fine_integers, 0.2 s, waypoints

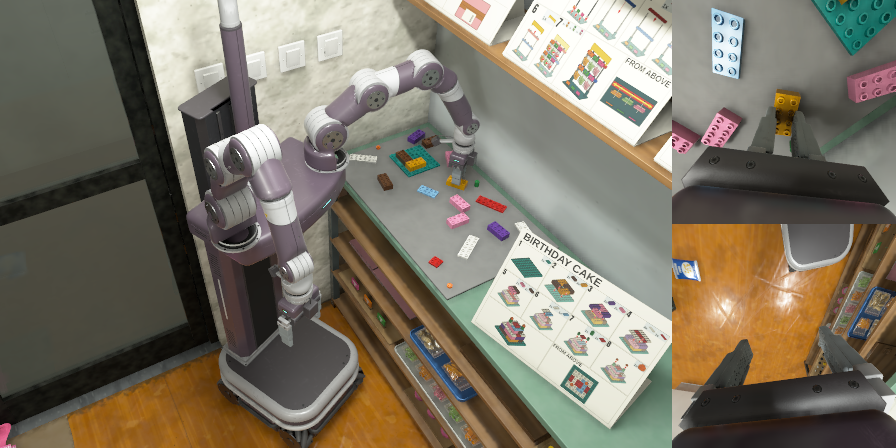R 326 -253 965, 0 0 -100, 0 100 0, 94. L 303 572 860, 0 0 -100, -13 99 0, 25. Base. Camera 977 -924 2231, -44 56 -70, 79 61 -2
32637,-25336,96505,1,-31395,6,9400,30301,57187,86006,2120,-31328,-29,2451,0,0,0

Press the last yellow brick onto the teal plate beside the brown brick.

32627,-25324,96539,1,-31407,-8,9400,29727,58036,87945,2099,-31375,3,1452,-5,19,-6
